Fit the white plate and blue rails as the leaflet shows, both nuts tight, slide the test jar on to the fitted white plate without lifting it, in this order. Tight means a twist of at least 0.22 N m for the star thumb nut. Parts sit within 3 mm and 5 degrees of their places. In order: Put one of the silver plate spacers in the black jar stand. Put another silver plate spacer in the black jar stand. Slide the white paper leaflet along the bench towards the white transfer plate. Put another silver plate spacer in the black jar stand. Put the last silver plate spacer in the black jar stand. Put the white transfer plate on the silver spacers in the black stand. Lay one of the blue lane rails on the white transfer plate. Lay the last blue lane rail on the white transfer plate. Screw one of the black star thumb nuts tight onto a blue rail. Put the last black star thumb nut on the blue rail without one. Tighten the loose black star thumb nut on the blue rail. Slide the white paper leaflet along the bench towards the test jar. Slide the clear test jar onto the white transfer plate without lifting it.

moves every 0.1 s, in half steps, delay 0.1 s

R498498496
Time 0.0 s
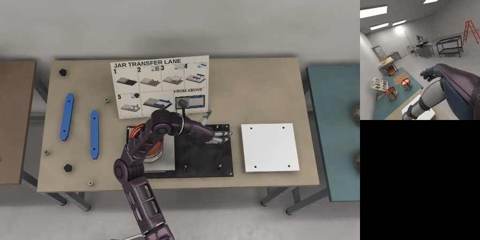C568 R539782367569546555562500422081t513490603i518589604m503590605r489590602l476588586e462818337

Rm500499500
Ri498500500m500484499r500491501l500498501
Ri496500500m500463488r500464495l502480506
Ri496500500m501452468r502446473l505455497
Ri497500500m502463463r502455456l506448474
Rm502482472l504465460
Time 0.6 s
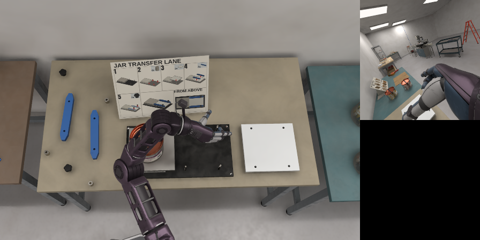C568 R538782367569546555562500422066t513490603i514589604m504546586r490544589l479556590e462818337

hold
Rm500498494l500499486
Rm500500496r500500498l501500498
Rr500500498l500500498 B500505504
Rm500501498l501500498 B500517513
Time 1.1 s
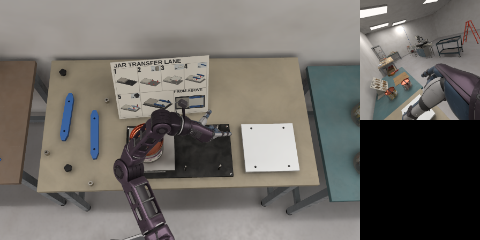C568 R538782367569546555563500422061t513489603i513589604m505536564r491533559l482532553e462818337

Rr500500498 B499532525
R483494494l500500499 B499544534
B498552540
Rr500500499 B498554541
B498549537
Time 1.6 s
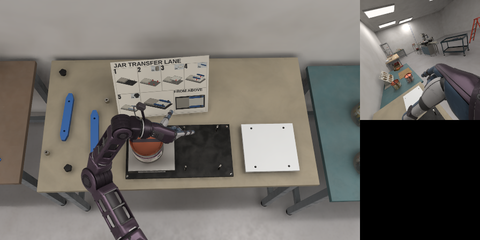C568 R502781367563546563571500430061t513489603i513589604m505537562r491533557l482532550e435818330

B499539530
Rr500501499 B500524519
hold
hold
hold
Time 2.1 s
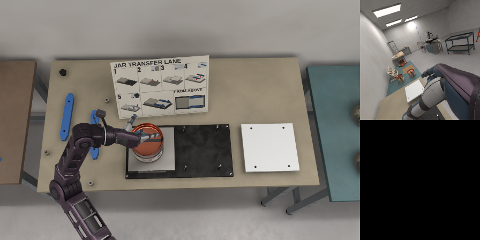C568 R479781364558546568576500435061t513489603i513589604m505537562r491534555l482532550e411818321

hold
hold
hold
hold
hold
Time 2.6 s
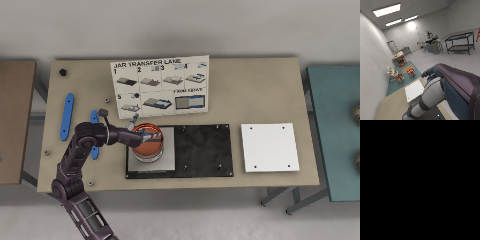C568 R480782365558546568576500435061t513489603i513589604m505537562r491534555l482532550e411818321

hold
R504496496504502496500
R516494501511506489500
R536490506517512479500
R552484507526516470500
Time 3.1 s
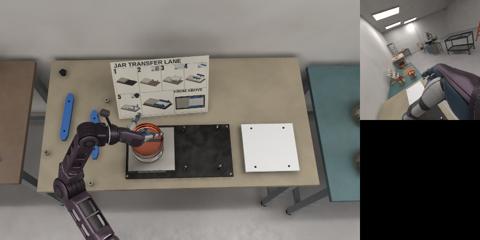C568 R483781365561540568574499433061t513489603i513589604m505537562r491534555l482532550e412819322

R558474508537516456500
R558460506546514443500e577586541
R546448503551508429500e596600538
R524438504554498415500e610608529
R488432507552484403500e623610514
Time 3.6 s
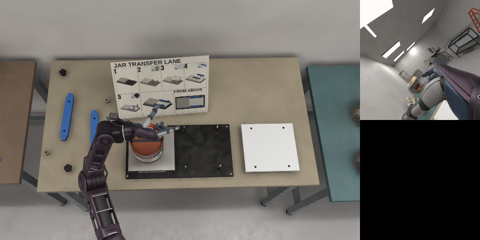C568 R497770368574484565565493424061t513489603i513589604m505537562r491534555l482532550e427836330

R443434512547466391500e642608501
R394454523534444382500e657602484
R349492534516426379500e667588467
R311540542494408379500e676566451
R291602542470398384500
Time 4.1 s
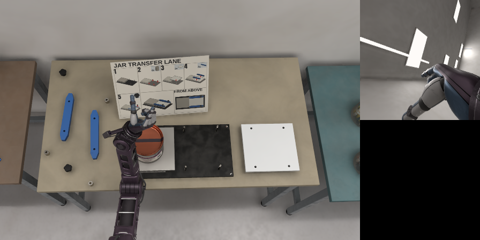C568 R477758373509425566569456442061t513489603i513589604m505537562r491534555l482532550e461861330

R293664535443396390500
R314718518418400398500e657488430
R348756492400410407500e645462433
R392770463389426419500e622446440
R436770440385442424500e599434450
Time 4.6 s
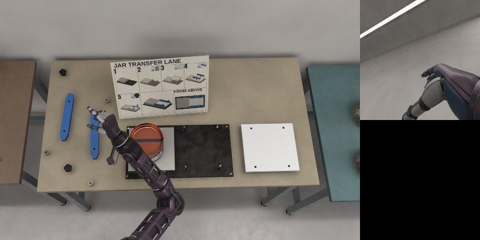C568 R425809378409507540509408537061t513489603i513589604m505537562r491534555l482532550e499864314

R473746422388458433500e579428461
R504712412398470439500e558430472
R522676413411482446500
R529632424431488455500
R528594440448494467500
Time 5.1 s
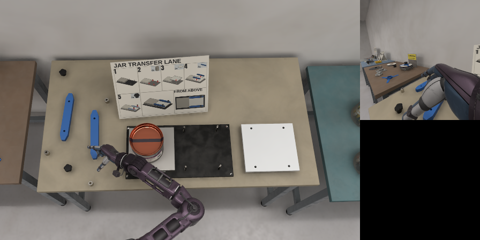C568 R423865358424562480458477588061t513489603i513589604m505537562r491534555l482532550e517849305

R521554459467496478500
R509522481
R500506494496500496500
hold
R498498500
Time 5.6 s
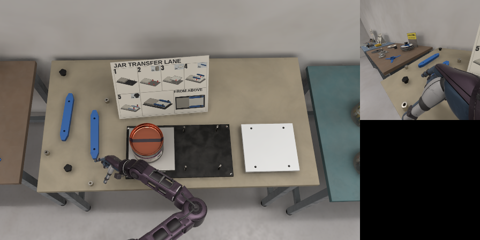C568 R427875350433566466454500589061t513489603i513589604m505537562r491534555l482532550e520843304

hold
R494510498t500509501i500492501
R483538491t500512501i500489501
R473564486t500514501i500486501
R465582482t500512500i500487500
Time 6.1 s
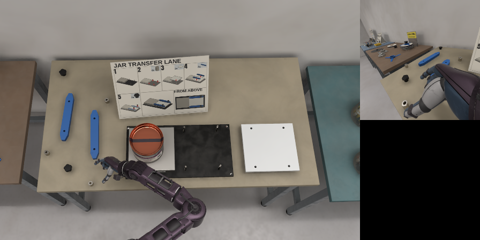C568 R425880349433566466455500589047t513499605i513580605m505537562r491534555l482532550e519845304

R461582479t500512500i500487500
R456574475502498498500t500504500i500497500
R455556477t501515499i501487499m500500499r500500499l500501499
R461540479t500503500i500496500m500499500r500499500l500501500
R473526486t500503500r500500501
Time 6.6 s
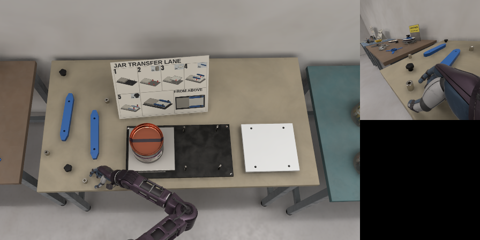C568 R416898344434566466454500589024t513514604i513564605m505537562r491534555l482533550e512862303

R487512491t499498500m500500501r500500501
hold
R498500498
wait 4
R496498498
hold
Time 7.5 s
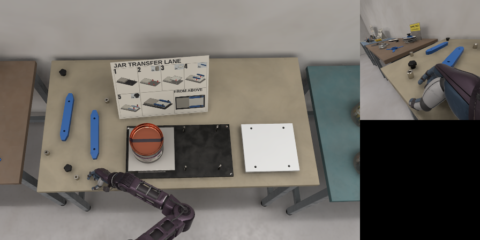C568 R413900343434567466454500589024t512514604i513563605m505537563r492534556l482533550e510866302

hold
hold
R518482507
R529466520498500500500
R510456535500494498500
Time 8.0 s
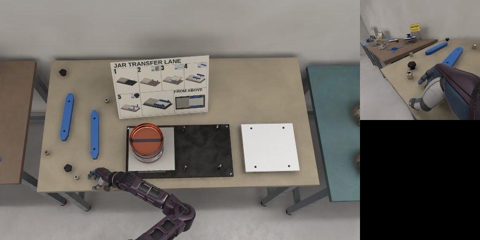C568 R415898344434567466454500589024t512514604i513563605m505537563r492534556l482533550e511865302

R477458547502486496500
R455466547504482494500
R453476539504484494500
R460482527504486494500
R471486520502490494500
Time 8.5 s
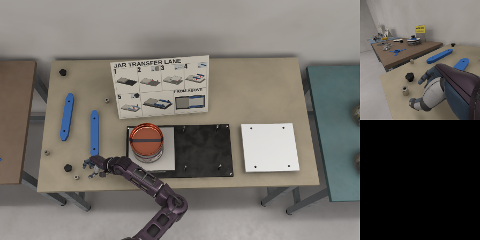C568 R409890354440570460444500583024t512514604i513563605m505537563r492534556l482533550e503865311

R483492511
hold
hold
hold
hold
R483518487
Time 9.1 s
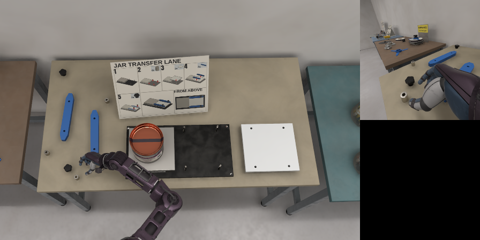C568 R406889356443571458441501581024t512514604i513563605m505537563r492534556l482533550e497866314

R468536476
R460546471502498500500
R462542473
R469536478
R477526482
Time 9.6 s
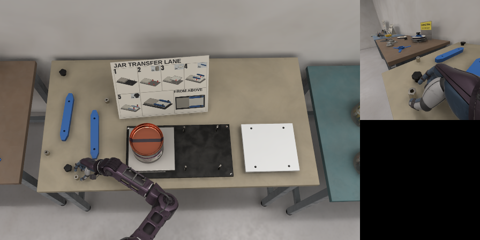C568 R400897352444571458441500580024t512514604i513563605m505537563r492534556l482533550e494871313

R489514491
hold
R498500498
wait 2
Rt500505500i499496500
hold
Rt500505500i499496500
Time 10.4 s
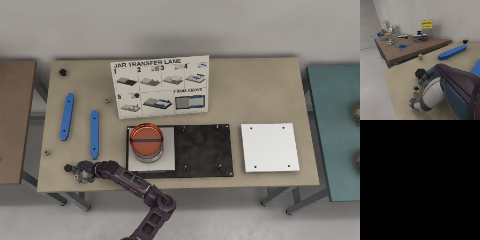C568 R397900350443571459441500581023t512515604i513563605m505537563r492534556l482533550e492873312

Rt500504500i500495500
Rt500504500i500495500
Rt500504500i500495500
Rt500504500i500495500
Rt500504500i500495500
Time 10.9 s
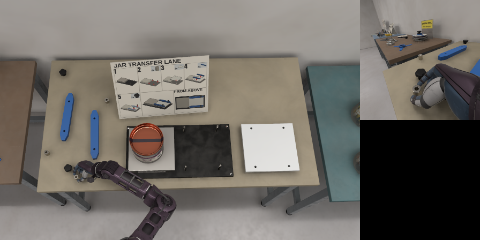C568 R397900350443571459441500580013t512521604i512556605m505537563r492534556l482533550e492873312

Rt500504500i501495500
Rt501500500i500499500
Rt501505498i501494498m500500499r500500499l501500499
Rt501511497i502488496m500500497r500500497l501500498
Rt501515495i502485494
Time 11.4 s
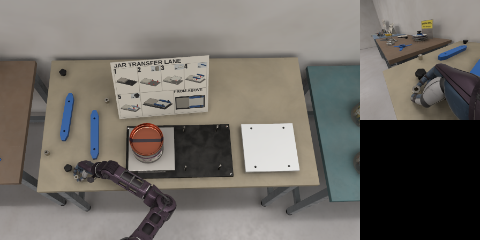C568 R397900350443571459441500581009t513523605i513553606m505537563r492534556l482533550e492873312

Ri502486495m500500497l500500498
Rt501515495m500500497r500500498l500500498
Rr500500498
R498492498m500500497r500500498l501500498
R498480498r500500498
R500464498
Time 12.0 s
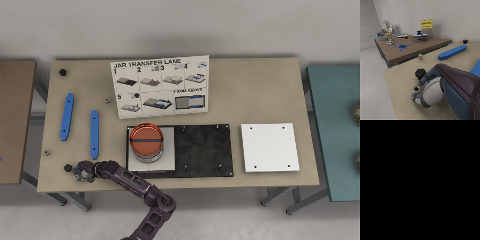C568 R397900350443571459441500580007t513525604i513551605m505537558r492534552l482533546e492873312

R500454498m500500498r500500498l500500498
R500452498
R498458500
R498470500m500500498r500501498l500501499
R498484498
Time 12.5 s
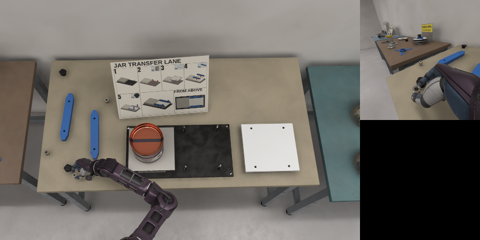C568 R397891350443571459441500581007t513525604i513551605m505537555r492533549l482533544e493869315

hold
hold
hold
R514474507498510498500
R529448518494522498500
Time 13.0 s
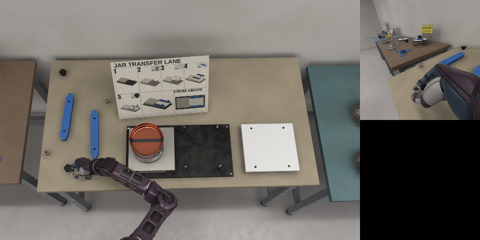C568 R397888350443571459441500581007t513525604i513551605m505537553r492534548l482534543e493869315

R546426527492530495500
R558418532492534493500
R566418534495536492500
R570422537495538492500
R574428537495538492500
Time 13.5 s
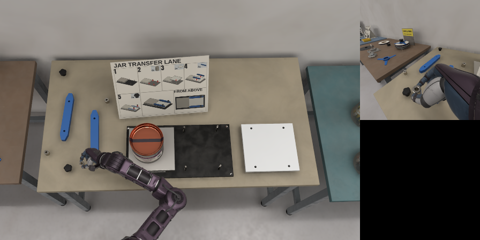C568 R410870358437572471466507594007t513525604i513551605m505537553r492534548l482534543e501859316

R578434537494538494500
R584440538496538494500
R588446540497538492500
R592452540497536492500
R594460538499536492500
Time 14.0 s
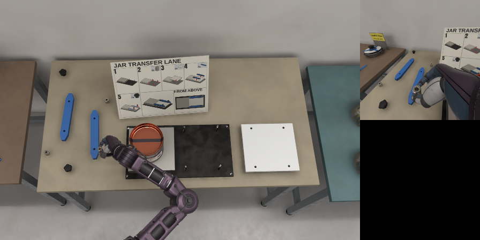C568 R429856368435575488495512599007t513525604i513551605m505537553r492534548l482534543e511845313

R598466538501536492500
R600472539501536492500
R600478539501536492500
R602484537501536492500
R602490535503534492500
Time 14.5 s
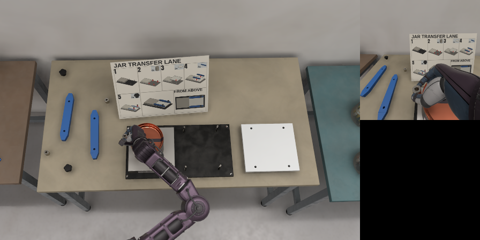C568 R457848380440579509530512595007t513525604i513551605m505537553r492534548l482534543e520830306

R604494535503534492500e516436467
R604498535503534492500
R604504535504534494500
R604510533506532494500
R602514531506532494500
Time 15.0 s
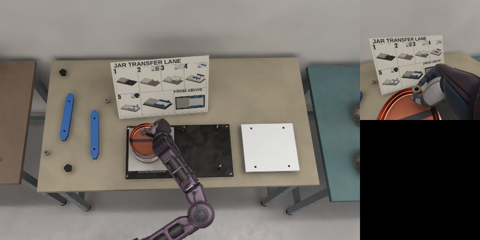C568 R483848389449582527556508582007t513525604i513551605m505537553r492534548l482534543e524815298

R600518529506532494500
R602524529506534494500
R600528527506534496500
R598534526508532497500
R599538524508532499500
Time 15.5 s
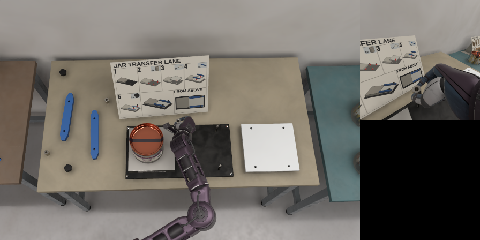C568 R510853397462581544577502564007t513525604i513551605m505537553r492534548l482534543e525813296

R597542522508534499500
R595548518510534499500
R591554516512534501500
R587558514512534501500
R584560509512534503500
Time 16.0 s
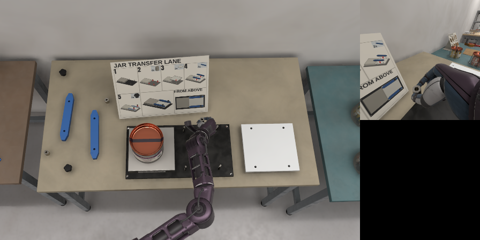C568 R532863403474577558590498543007t513525604i513551605m505537553r492534548l482534543e524820300

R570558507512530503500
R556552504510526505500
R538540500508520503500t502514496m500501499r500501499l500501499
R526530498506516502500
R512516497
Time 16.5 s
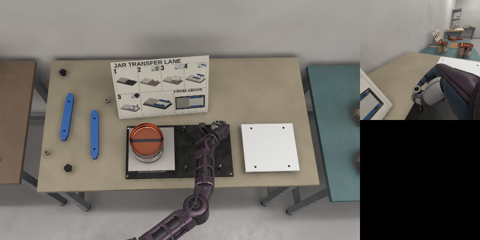C568 R551877405488571570598498519007t513525604i513551605m505538553r492535547l482535543e521831304

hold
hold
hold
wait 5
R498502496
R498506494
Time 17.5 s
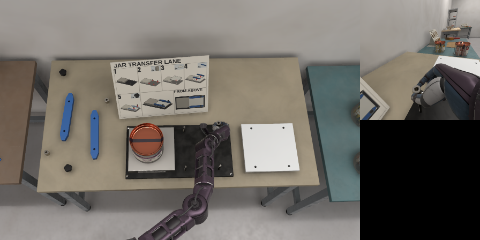C568 R552878405489570570599498517008t513525604i513551605m506538552r492535547l482535543e521833305

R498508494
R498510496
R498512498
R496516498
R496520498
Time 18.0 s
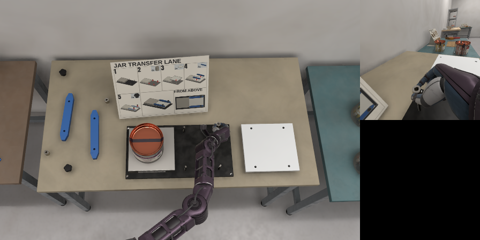C568 R552881404489570570599498517008t513525604i513551605m506538552r492535547l482535543e521834305

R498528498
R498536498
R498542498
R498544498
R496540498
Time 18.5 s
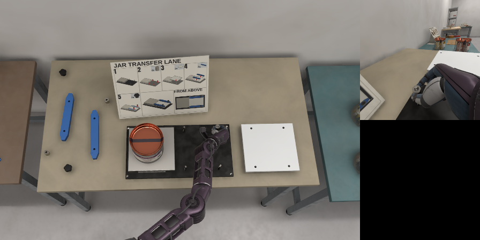C568 R552890404489570570599498517008t513525604i513551605m506538552r492535547l482535543e519839306

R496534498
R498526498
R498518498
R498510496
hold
